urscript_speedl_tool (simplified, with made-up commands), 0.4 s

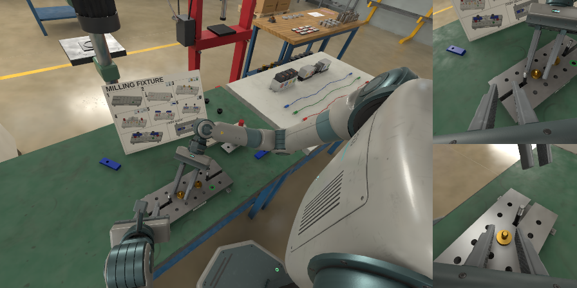R -63 693 353, -27 70 -66, -92 0 38, 40. L -141 612 259, -11 69 72, 99 0 15, 28. Camera 1603, 8 75 66, 99 -10 0

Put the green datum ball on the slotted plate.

right: speedl(in_tool([0.015, 0.000, -0.017, 0.00, 0.00, 0.00]), a=5)
right: rq_move(176)
left: speedl(in_tool([0.000, 0.000, 0.000, 0.00, 0.00, 0.00]), a=5)
left: rq_move(199)
